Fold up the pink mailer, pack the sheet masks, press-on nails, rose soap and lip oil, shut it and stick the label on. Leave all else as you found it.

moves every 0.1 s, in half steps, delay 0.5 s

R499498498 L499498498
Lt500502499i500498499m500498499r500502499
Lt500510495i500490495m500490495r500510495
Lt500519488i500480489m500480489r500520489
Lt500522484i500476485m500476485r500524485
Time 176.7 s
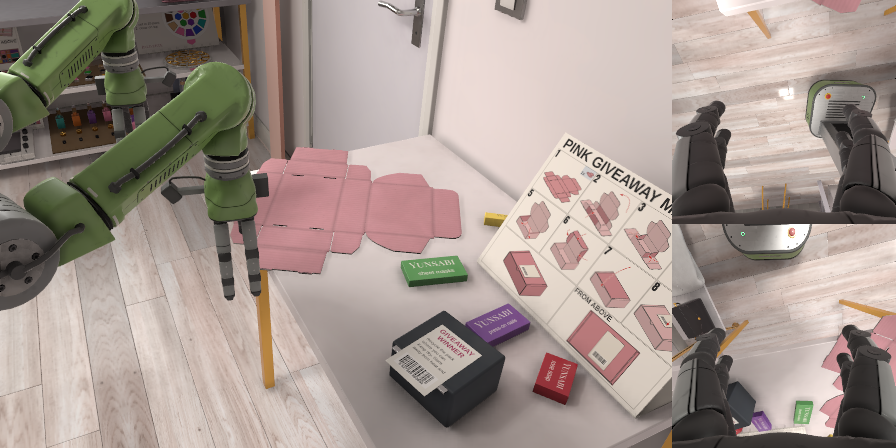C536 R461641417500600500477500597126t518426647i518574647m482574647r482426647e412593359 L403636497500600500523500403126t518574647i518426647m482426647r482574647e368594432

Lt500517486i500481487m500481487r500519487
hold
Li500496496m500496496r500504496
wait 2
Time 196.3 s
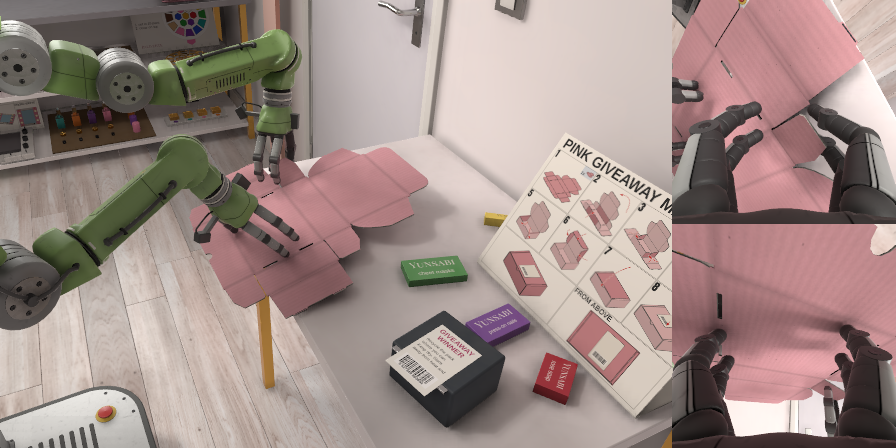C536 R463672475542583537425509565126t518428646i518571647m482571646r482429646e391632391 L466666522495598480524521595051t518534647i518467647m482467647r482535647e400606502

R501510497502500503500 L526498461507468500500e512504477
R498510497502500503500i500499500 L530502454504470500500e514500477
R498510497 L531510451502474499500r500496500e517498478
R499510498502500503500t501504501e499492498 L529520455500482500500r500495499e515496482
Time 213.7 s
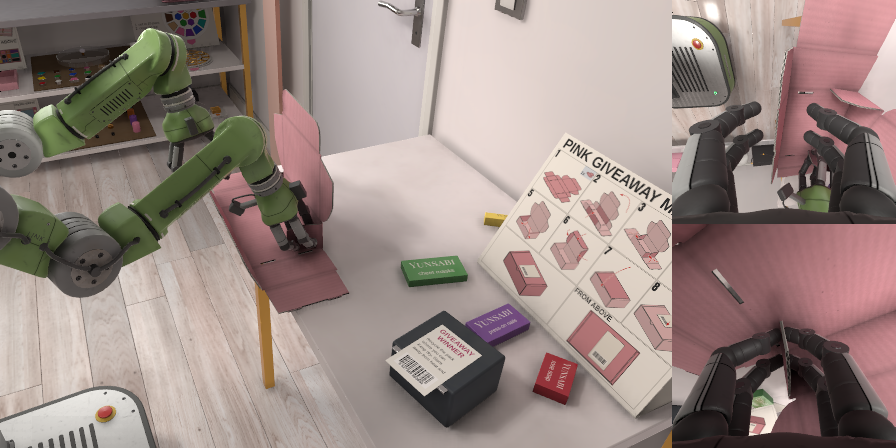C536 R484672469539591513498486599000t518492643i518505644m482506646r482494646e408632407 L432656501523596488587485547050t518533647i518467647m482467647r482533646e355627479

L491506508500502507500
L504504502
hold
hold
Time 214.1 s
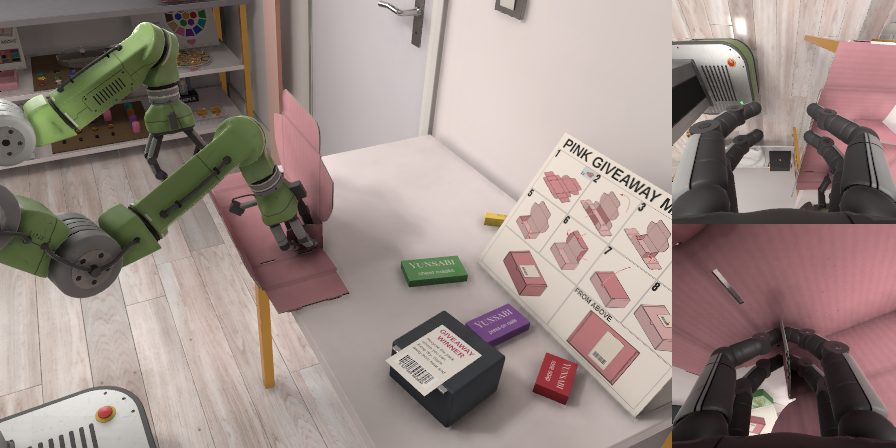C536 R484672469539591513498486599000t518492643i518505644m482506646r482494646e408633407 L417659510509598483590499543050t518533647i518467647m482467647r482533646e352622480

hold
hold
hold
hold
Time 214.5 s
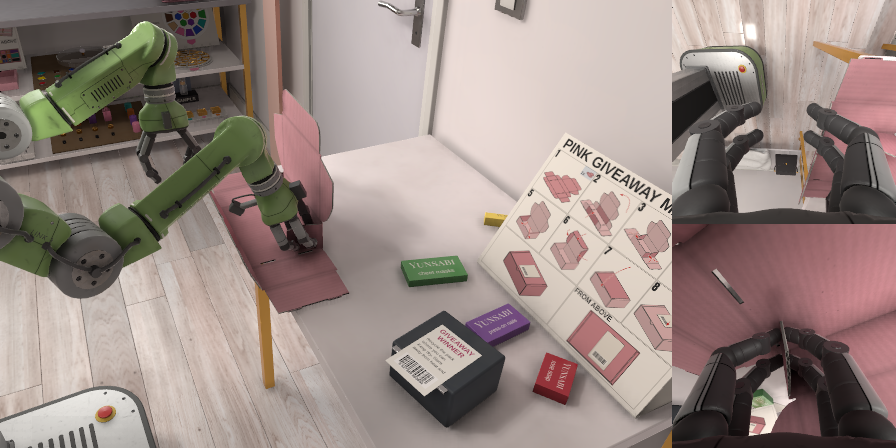C536 R484672469539591513498486599000t518492643i518505644m482506646r482494646e408633407 L413659511504598483591503542050t518533647i518467647m482467647r482533646e351619480

L507524500501502497500
L514546501501504495500e494526494
L526548501503504493500
L537538503505500492500
L549522508504498491500
L557522505503498493500
L564522494r500506502
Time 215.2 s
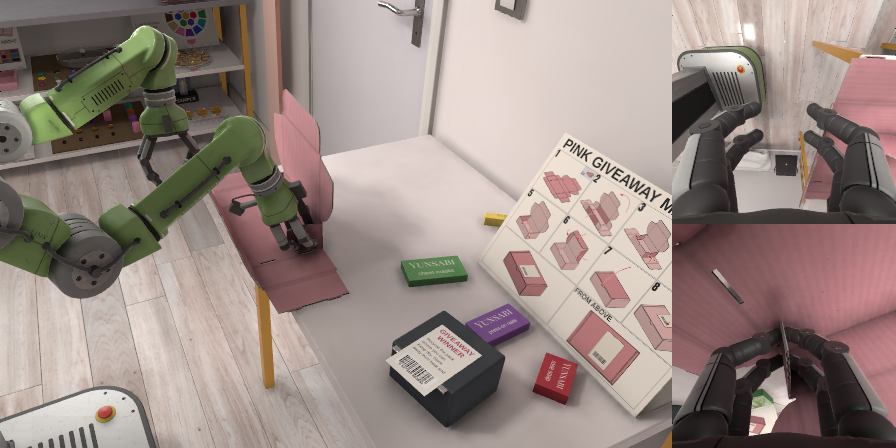C536 R484672469539591513498486599000t518492643i518505644m482506646r482494646e408633407 L414663511506598483591502541050t518533647i518467647m482467647r482533646e351621480

L564514482
L558498472r500502501
L543500460
L528502450503500501500
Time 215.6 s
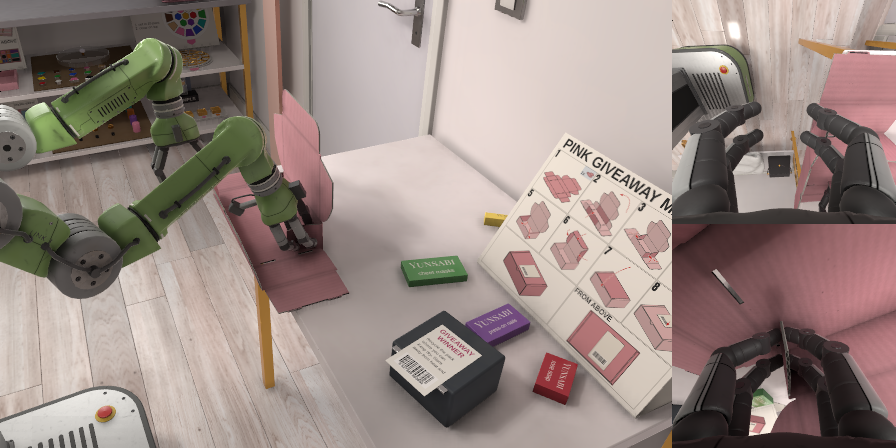C536 R484672469539591513498486599000t518492643i518505644m482506646r482494646e408633407 L422666513514598487591492541050t518533647i518467647m482467647r482531645e352625480

L518500452505500501500t500503500i500498500m500498500r500505500
L506474491500500500500t500508500i500492500m500492500r500510500
L498448539495498499500t500513500i500487500m500487500r500517499
L488450561494490501500t500516500i500483500m500483500r500522498
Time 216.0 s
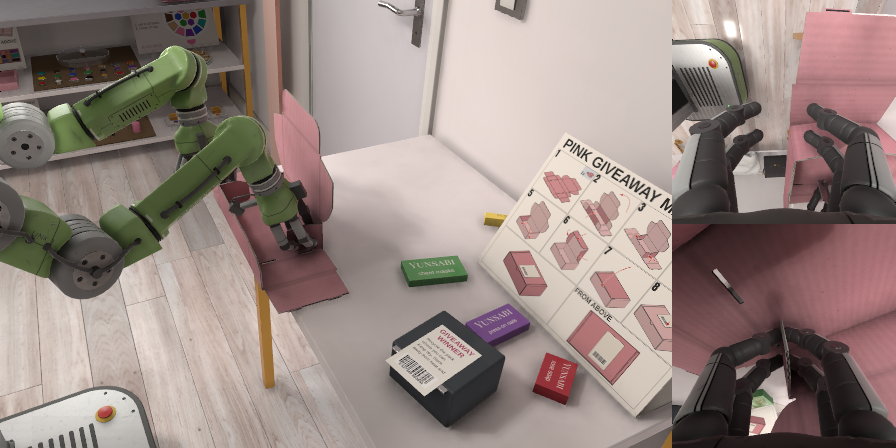C536 R484672469539591513498486599000t518492643i518505644m482506646r482494646e408633407 L434669507513598487591493541050t518533647i518467647m482467647r482533647e359625482

L484466561494480506500t500517500i500482500m500482500r500517499
L486484550494472509500t500518500i500482500m500482500r500513500
L492496540495468510500t500515500i500482499m500482499r500512500
L495504534495466510500t500514500i500482499m500482499r500514500
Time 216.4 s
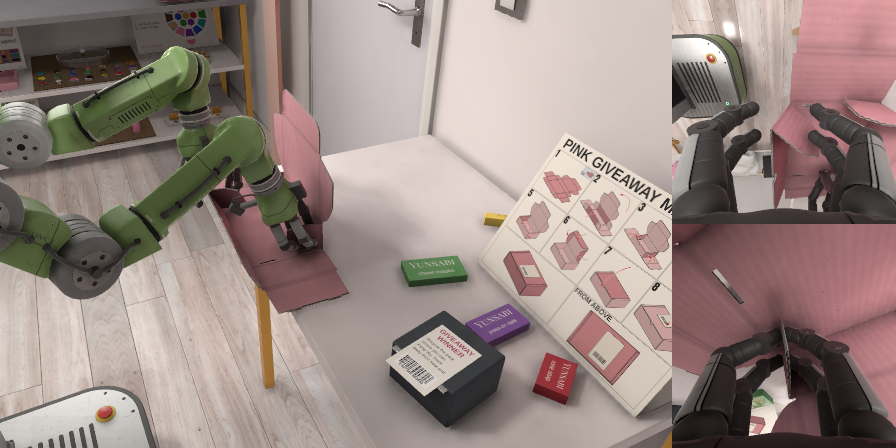C536 R484672469539591513498486599000t518492643i518505644m482506646r482494646e408633407 L436664502513598489591492541060t518538647i518462647m482462647r482541647e360624481

L494506532495464510500t500515497i500483496m500483496r500516497
L494504532495464510500t500515495i500486495m500486495r500513495
L495504534495466510500
L495504534495466510500t500506497
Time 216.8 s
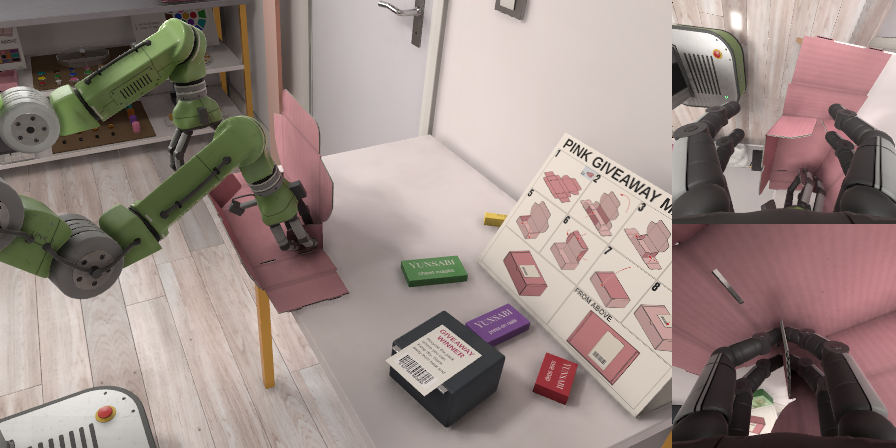C536 R484672469539591513498486599000t518492643i518505644m482506646r482494646e408633407 L432657514512598486583498556105t518561647i518440647m482440647r482562646e362619485

L494506532495466510500
L494504532495464508500t500500499
L494504532496464509500
L494504532495466510500
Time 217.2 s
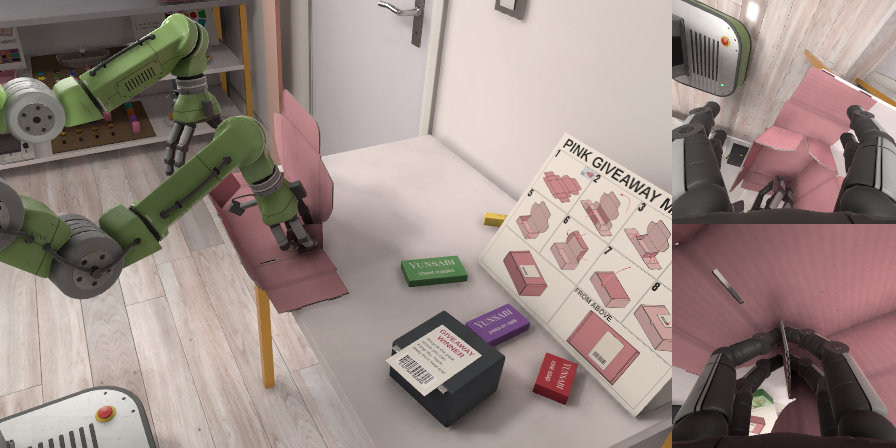C536 R484672469539591513498486599000t518492643i518505644m482506646r482494646e408633407 L430657520509598485565506576126t518580643i518420643m482420643r482580643e363615488

L496504533495466510500
L495506534495466510500
L494506532494466509500
L493506530494464509500
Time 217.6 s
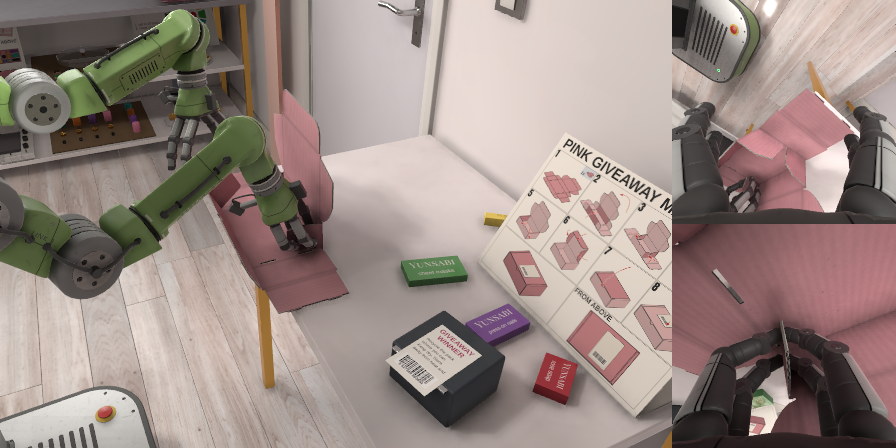C536 R484672469539591513498486599000t518492643i518505644m482506646r482494646e408633407 L427658527507598482542513590126t518583641i518417642m482417642r482583641e365612491

L493508530495464508500
L491514531494466506500
L488522531491466505500
L484530528492464502500
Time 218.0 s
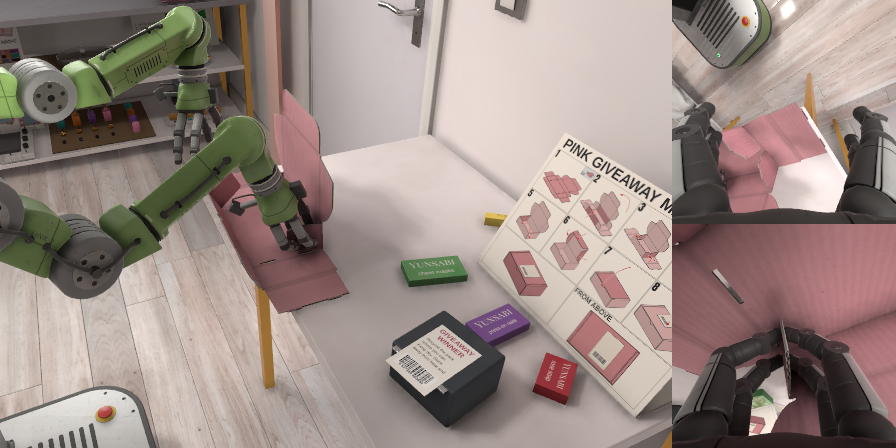C536 R484672469539591513498486599000t518492643i518505644m482506646r482494646e408633407 L425658534504598479516520597126t518583641i518417642m482417642r482583641e367609495

L481538526493464500500
L477546523492466498500
L477548523491466496500
L477550523491466496500
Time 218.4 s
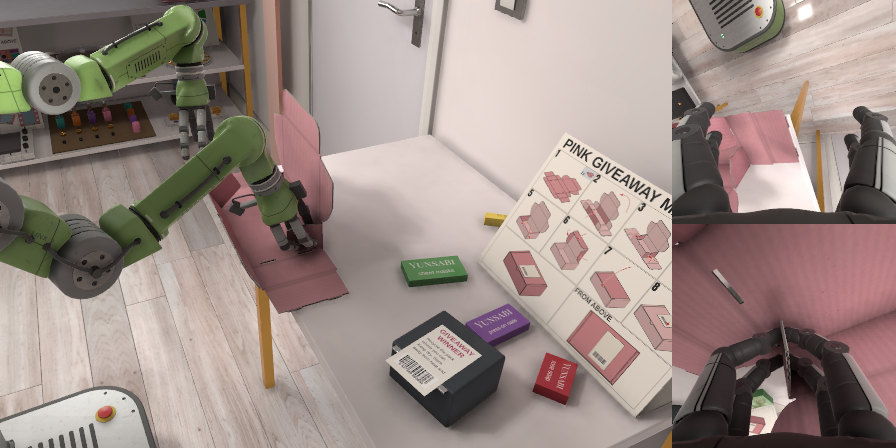C536 R484672469539591513498486599000t518492643i518505644m482506646r482494646e408633407 L422660540506597476489525596126t518583641i518417642m482417642r482583641e367607499

L477550523491464496500
L477550523491464496500
Re492508491 L477546521492468495500e478528499
L487530513496480498500
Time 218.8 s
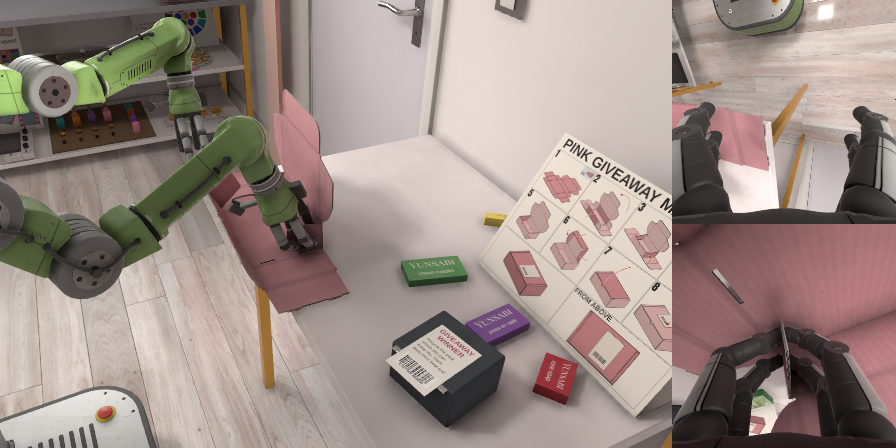C536 R484672469539591513498486599000t518492643i518505644m482506646r482494646e408633407 L417668545513595471464532588126t518583641i518417642m482417642r482583641e364610502

hold
hold
hold
hold
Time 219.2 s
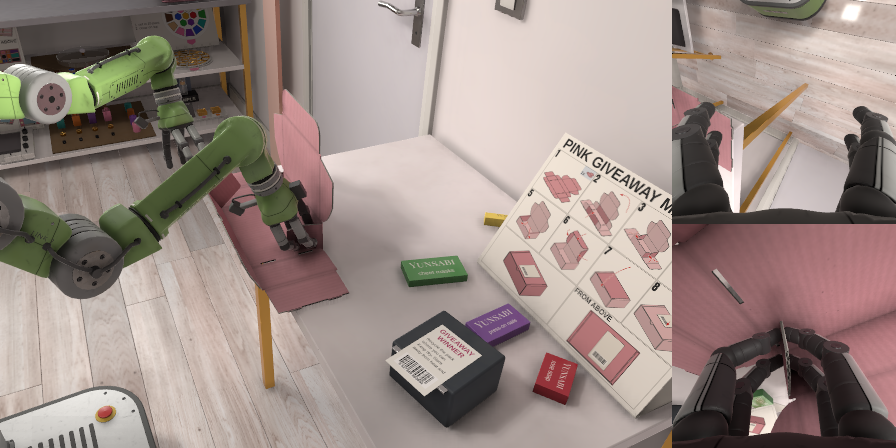C536 R484672469539591513498486599000t518492643i518505644m482506646r482494646e408633407 L412678550525592469443539572126t518583641i518417642m482417642r482583641e359614503

Rt500515494i500476486m500471483r500527484 L510528497
Rt500512495i500480489m500475486r500523487 L514552489
Rt501510497i500483491m500478488r500520489 L518550480
Rt501509498i500485493m500480490r500518491 L518530472500500500500
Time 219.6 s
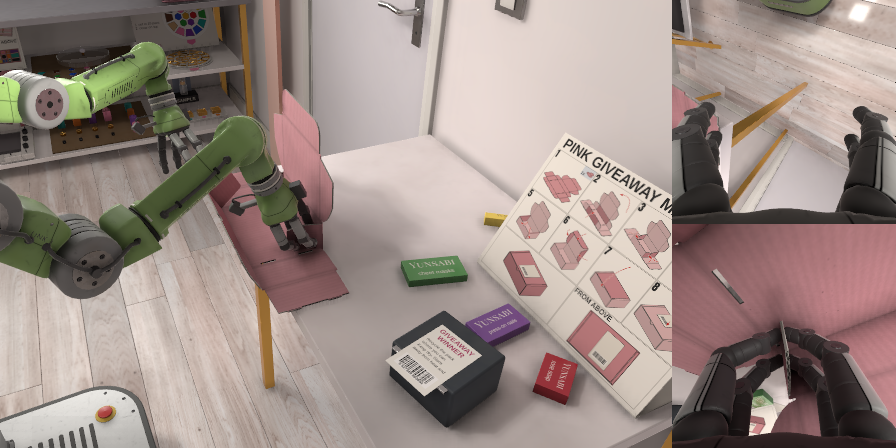C536 R484672469539591513498486599000t518492643i518505644m482506646r482494646e408633407 L410681551527591470440541569126t518583641i518417642m482417642r482583641e358617503

Rt501508498i500486493m500482491r500517492 L517494478500504500500
Rt500507499i500487494m500483492r500516493 L517460490502508499500
Ri500488495m500484492r500515493 L523446495503518498500m500500499
Rt501506499m500484493r500514494 L530444496504526495500t500498502i500503502m500502501r500498502
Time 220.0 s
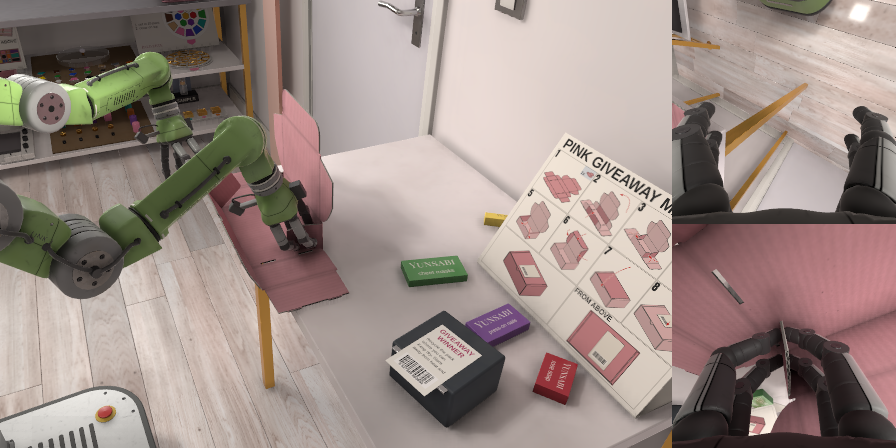C536 R484672469539591513498486599000t518492643i518505644m482506646r482493646e408633407 L412687549527591470440541569126t518583641i518417642m482417642r482583641e358619502

Ri500489495m500485493 L534446486505526497500t500498501i500506503m500505502r500496502
L536448478508522498500t500494503i500512505m500510505r500490504
Rt501505499r500513494 L533458478507520500500t500491504i500515506m500514505r500486505
Rm500485493 L529468478505518501500t500494503i500509504m500508503r500491504
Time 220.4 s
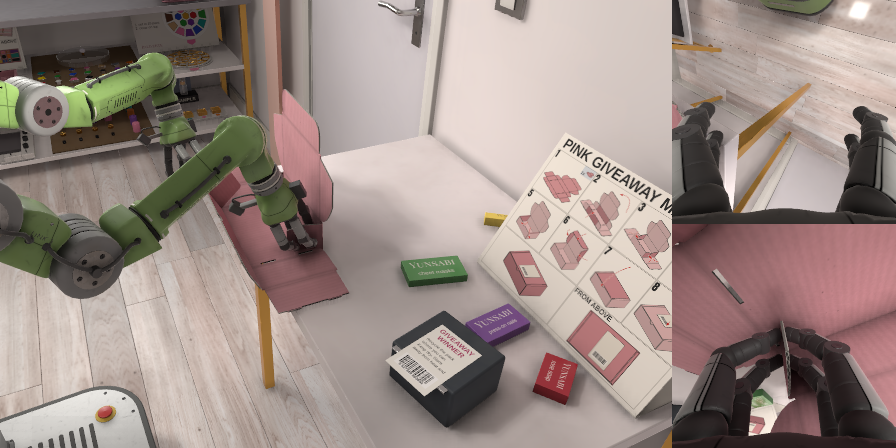C536 R484672469539591513498487599000t518492643i518505645m482507646r482493646e408633407 L415683545526592470443540572126t518583641i518417642m482419643r482583641e358619500

L529472482505518501500t500491504i500512504m500510503r500488505
L528474485504520502500t500495503i500506503m500504501r500494503
L534478491501522502500t500492503i500510502m500507500r500491503
L540484492499524503500t500496501i500504500m500502499r500497501
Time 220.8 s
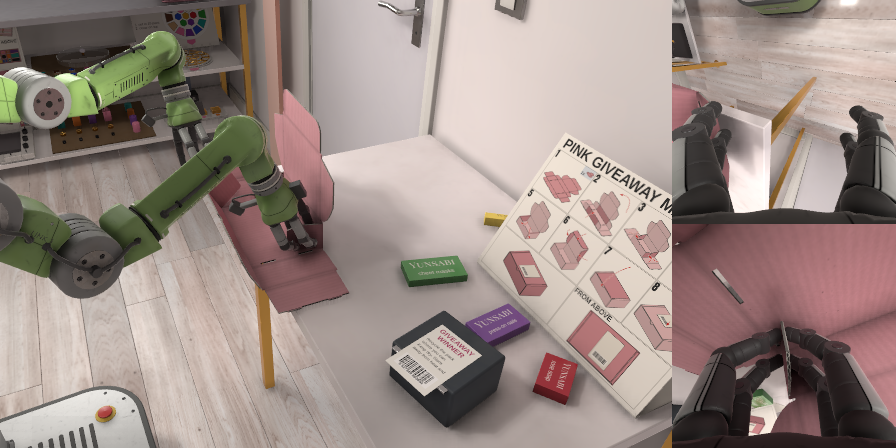C536 R484672469539591513498487599000t518492643i518506645m482507646r482493646e408633407 L421671542524592470458538583126t518578644i518426646m482429647r482576645e360614499

L542488493498514504500t500495501i500507500m500504499r500494501
L541488491499502505500t500498500i500501499m500499499r500498500
Rt500505500i500490496m500486494 L535490488499488505500t500495500i500506499m500504499r500493500
L530490484498478504500t500497499i500502499m500500499r500497499
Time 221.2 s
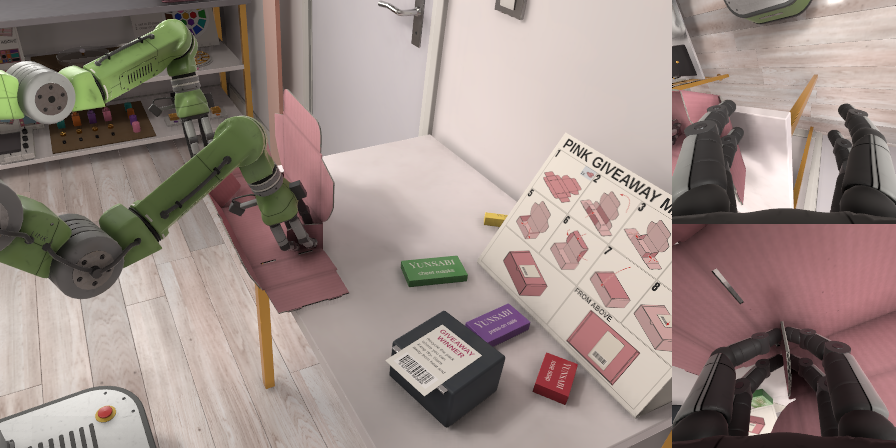C536 R484672469539591513498486599000t518492643i518506644m482507646r482493646e408633407 L426664538519594471471534589116t518569648i518437650m482442651r482564650e364611499

L522492482496472505500t500494499i500506499m500505499r500493499
L516492481495468508500i500502499m500501499r500497499
L511492479493466511500t500493500i500507499m500507499r500493499
L510492478493464511500t500495499i500503498m500504498r500496498
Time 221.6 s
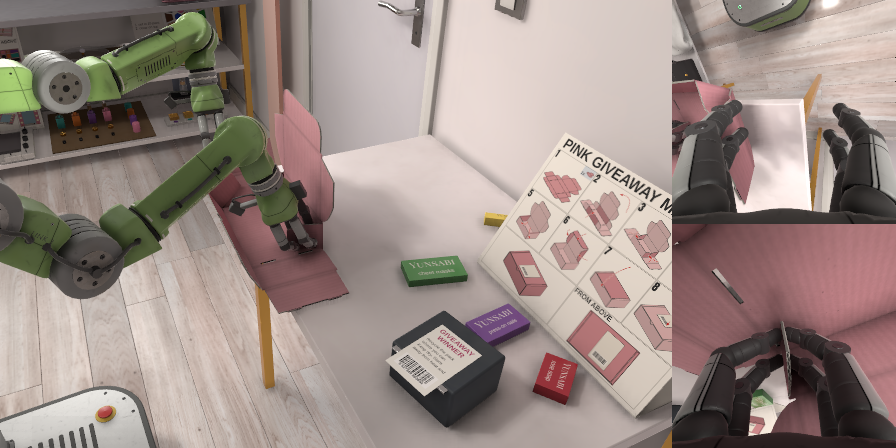C536 R484672469539591513498486599000t518492643i518506644m482507646r482493645e408633407 L434661536514594469476534591103t518563649i518444650m482447650r482559651e371607502

L507494477493464511500t500492499i500507498m500508498r500492498
L505494478492466510500t500493498
L506494475491466508500t500489498i500509498m500509498r500489498
L504494472491466505500t500500499i500495499m500495499r500501499
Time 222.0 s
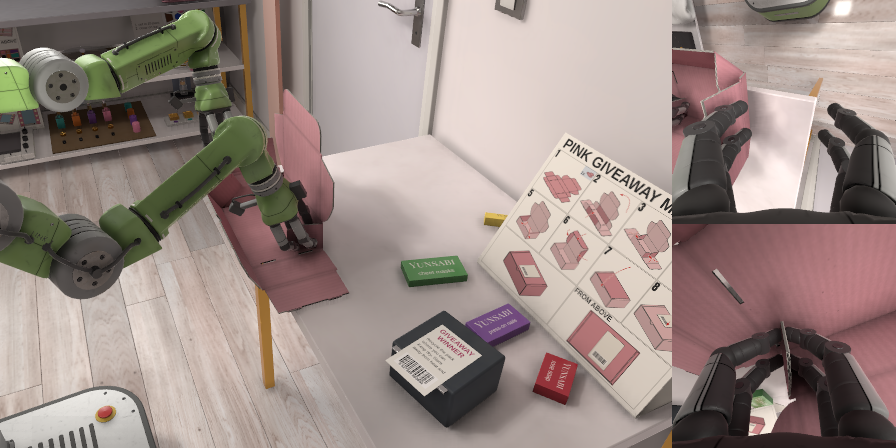C536 R484672469539591513498486599000t518492643i518506645m482507647r482493645e408633407 L437659531516594469455535582089t518556648i518451649m482452649r482552650e371606500

Re493506492 L499494468496464500500t500501500i500492500m500493500e467520469
Re493504492 L496494467496464498500t500499500i500493500m500496500r500503500e461536463
Re493504492 L495496465495464496500i500497500e459536464
L497496464497466495500i500502500m500503500r500497500e458526462
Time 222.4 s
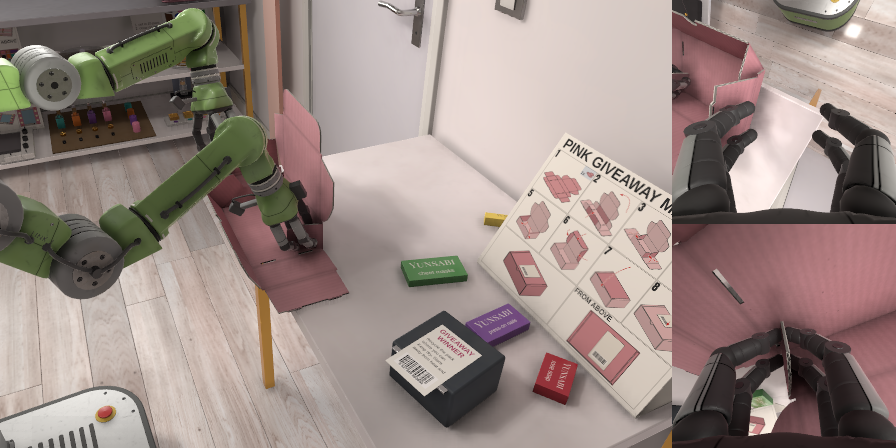C536 R484672469539591513498486599000t518492643i518506645m482507647r482493645e408633407 L438656526518593469433535565070t518547647i518460647m482460647r482543647e369604497

Re494508494 L500500465496468493500i500501500m500501500r500499500e455522460
L502502468495472489500t500495500i500506500m500506500r500494500e458518465
Re493508492 L502504480496484493500t500491500i500511499m500512499r500489499e473518479
Re493506492 Lt500489499i500514498m500515498r500485498e494520494
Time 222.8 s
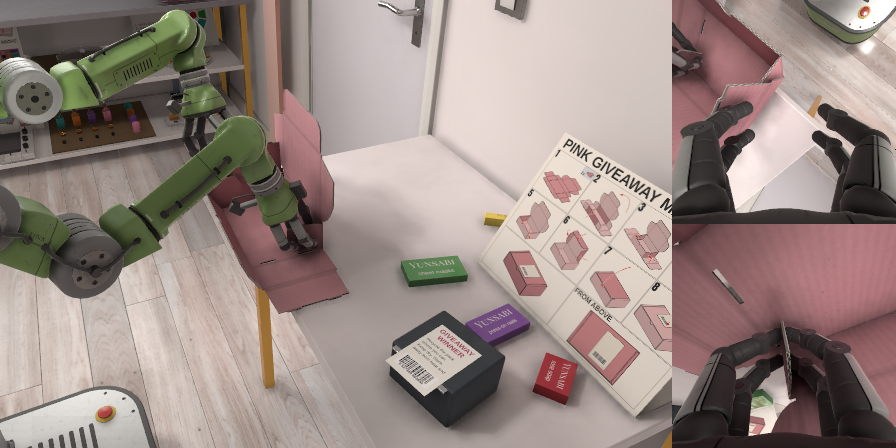C536 R484672469539591513498486599000t518492643i518506645m482507647r482493645e408633407 L437654519527592471418537543071t518544646i518457647m482457646r482543647e363607490

L504504500499500498500t500499500i500501500m500501500r500499500
L505506490499492494500t500500501i500496501m500497501r500502501
L504506476497484490500i500493502r500504501
L504504479498486492500i500493501
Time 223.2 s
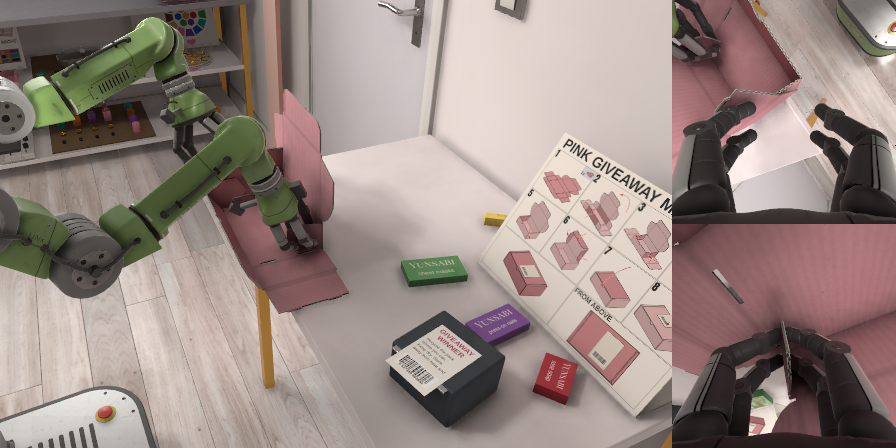C536 R484672469539591513498486599000t518492643i518506645m482507647r482493645e408633407 L436653512539589477413544522062t518540646i518462646m482461646r482539647e353612482

Li500493501
L506504499499500498500t500499500i500497501m500501500r500499500
L507516489497498488500
L509528473495494477500
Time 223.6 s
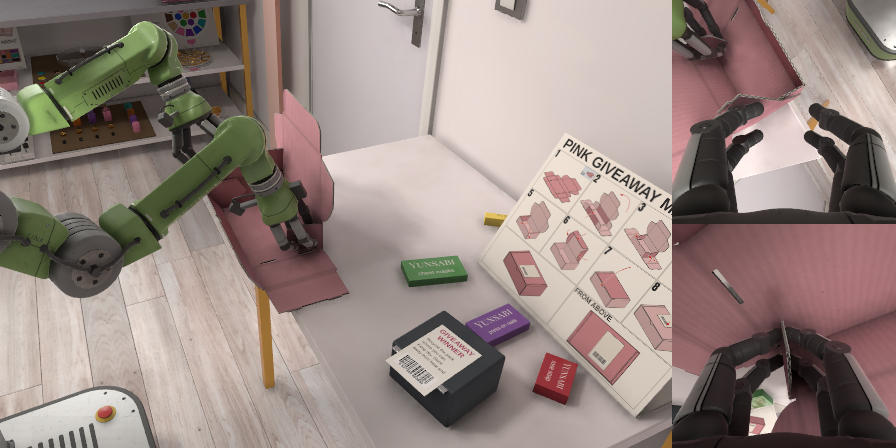C536 R484672469539591513498486599000t518492643i518506645m482507647r482493645e408633407 L436654509543588478413547517050t518535647i518469646m482466646r482534646e350616480

L517532473497502480500
R504504502500500500500 L505502501500500500500
hold
Ri500489495
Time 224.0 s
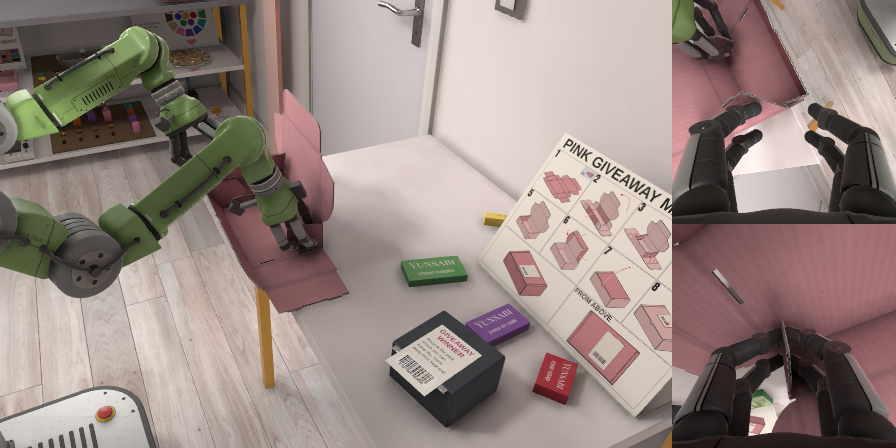C536 R484672469539591513498486599000t518492643i518506645m482507647r482493645e408633407 L436653507548585479415551513050t518534647i518468646m482466646r482534647e346617477

hold
hold
R498514497
R498522497 L500506496499500498500i500499500
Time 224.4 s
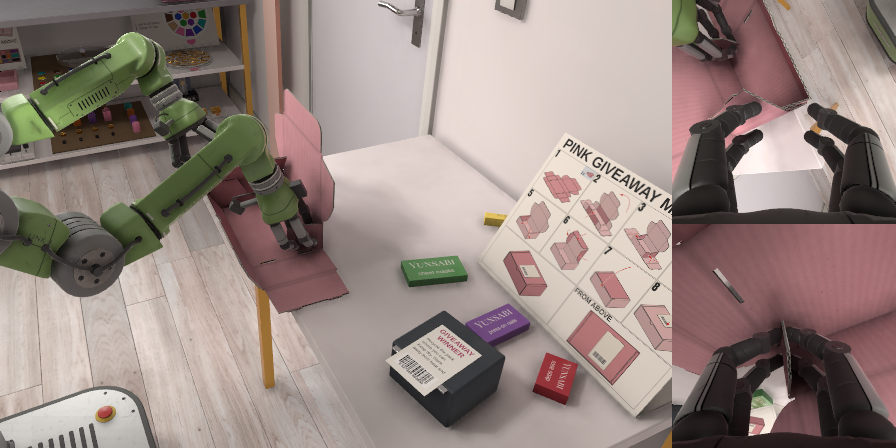C536 R484672469538592513498487599000t518492645i518506645m482507647r482493646e408633407 L437654506551584479416554512051t518534647i518467647m482467646r482533647e344618475

R498528497 L499520479497496488500
R498534497 L501532467498494478500
R502500499500500500500 L502500499500500500500
L502500499
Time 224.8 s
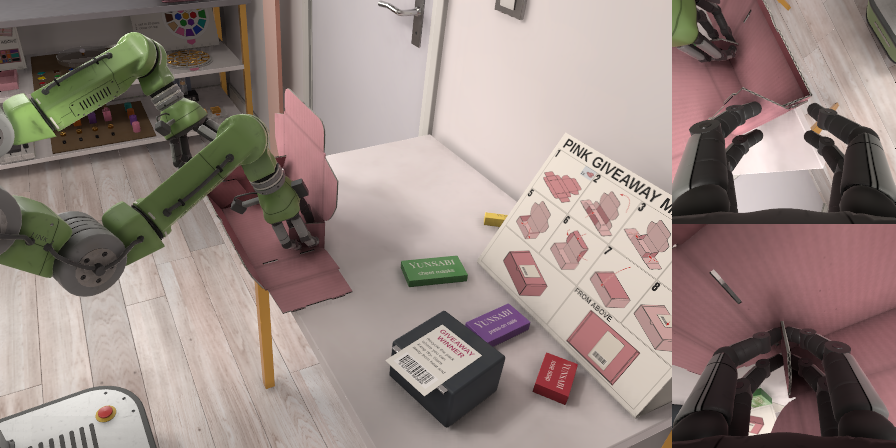C536 R484672470539591513498487599000t518492644i518506645m482507647r482493646e408633407 L437654506551584479416554512051t518534647i518467647m482467646r482533647e344618475

hold
Li500498501
hold
Rt500503499i500493497m500489495r500509496
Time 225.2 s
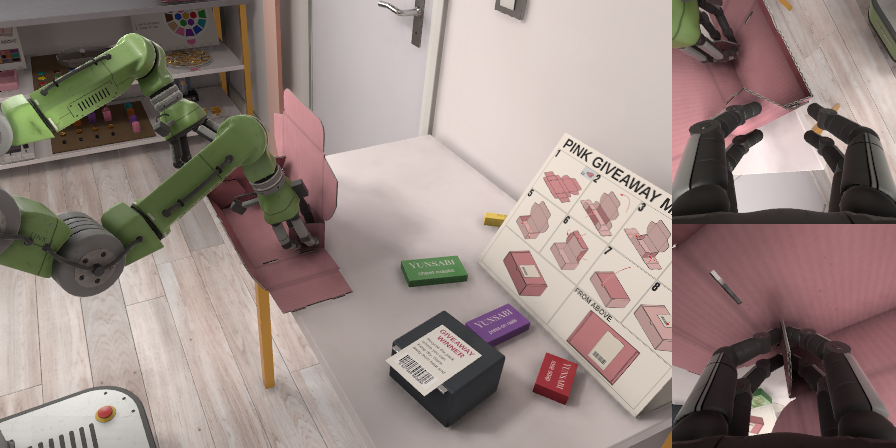C536 R484672470539591514497486599000t518492644i518506645m482507647r482493646e408633407 L437654506552583479417555512050t518534647i518467646m482467646r482533647e344618475

L499502498
R501502497t500504498i500491496m500487494r500511495 L502502496 B499502500
R506502494t500503499i500493497m500490495r500509496 L506502494 B498505499
R510502494t500504499i500492497m500488495r500510496 L511502491 B496507498
R515502493t500505498i500491496m500487494r500512495 L513502490 B495509498
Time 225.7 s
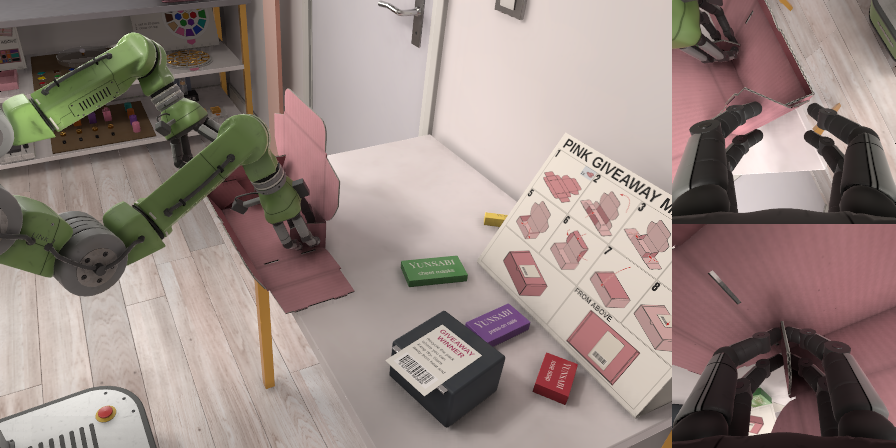C536 R485672470539591513497486599000t518492645i518506645m482507647r482493646e408633407 L438654506552583479417555512050t518534647i518467647m482467646r482533647e344618475

R517502490500498500500t500506498i500490496m500485493r500513494 L516502488500498500500 B494510497
R520502490 L519500489 B493512497
R522502489 L522500487 B492512497
R522502489i500489495m500486493 L521500488 B493512497
R521502488 L519500486500498500500 B493512497
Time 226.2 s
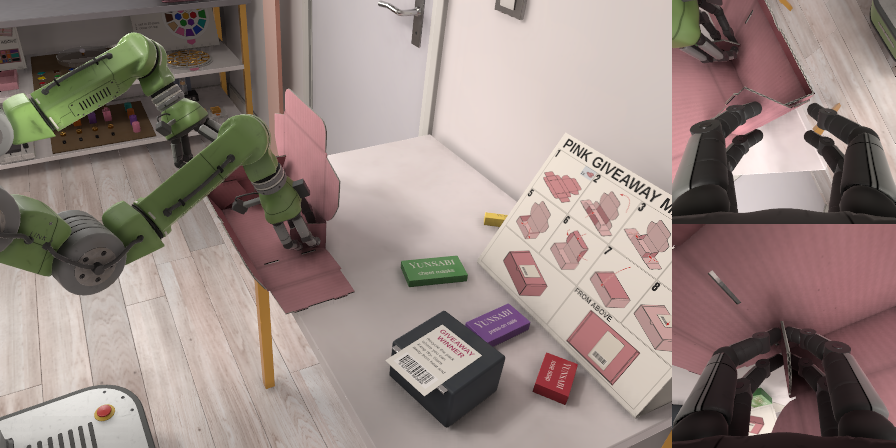C536 R485672470538591513498486599000t518492645i518506645m482507647r482493646e407632408 L438654506552583479417555512050t518534647i518467647m482467646r482533647e343618476

R519502489501498497500 L518500487i500499500 B494512497
R515502491 L514500489 B495510498
R512502493 L513500490 B496508498
R509502495500500500500 L510500494 B496505499
